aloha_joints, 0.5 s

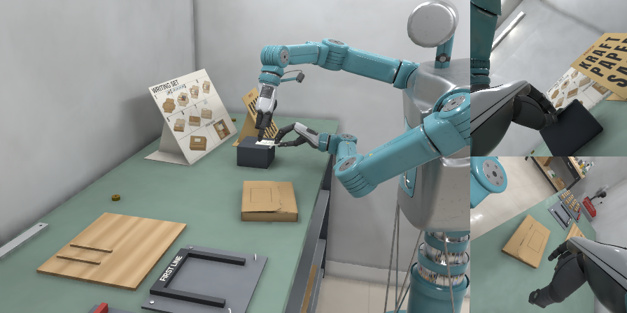R joints 114 11 -95 69 108 -67 -27, 568 11 177, 11 -22 -97, 16 97 -20, 49, tips 15 3 124, 15 91 126, 6 44 74. L joints 59 -11 -90 81 -46 -84 89, 531 -169 79, 84 -11 -53, -53 7 -85, 0, tips 15 -42 124, 21 -56 126, 4 -56 126. Torso joints 257. Base. Camera 430 1319 583, 16 -92 -35, -99 -17 -1
[1.028, -0.196, -1.567, 1.412, -0.798, -1.466, 1.555, 0.00, 0.015, -0.042, 0.124, 0.021, -0.056, 0.126, 0.004, -0.056, 0.126, 1.997, 0.187, -1.667, 1.197, 1.891, -1.164, -0.475, 0.51, 0.015, 0.003, 0.124, 0.015, 0.091, 0.126, 0.006, 0.044, 0.074, 0.257, 0.000, 0.000, 0.000]

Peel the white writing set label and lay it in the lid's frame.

[1.053, -0.192, -1.559, 1.461, -0.770, -1.493, 1.518, 0.00, 0.016, -0.051, 0.121, 0.020, -0.049, 0.123, 0.004, -0.050, 0.124, 2.001, 0.188, -1.666, 1.201, 1.891, -1.165, -0.471, 0.51, 0.015, 0.003, 0.124, 0.015, 0.091, 0.126, 0.006, 0.044, 0.074, 0.256, 0.000, 0.000, 0.000]
